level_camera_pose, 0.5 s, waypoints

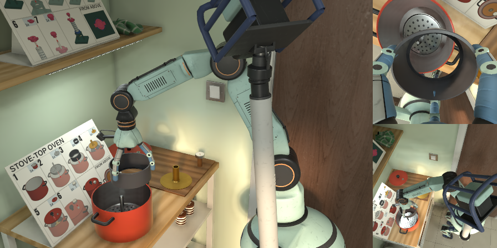R -195 693 1162, 1 100 0, 52 -1 86, 136, tips 0 -76 147, 67 37 147, -65 37 147. Base. Camera 900, 0 42 91, 100 0 0
R451673541501600500552499586136t500500500i500500500m500500500 B500500500

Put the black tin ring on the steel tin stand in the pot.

R444678529501600500551500586120t500514503i485489504m517487504
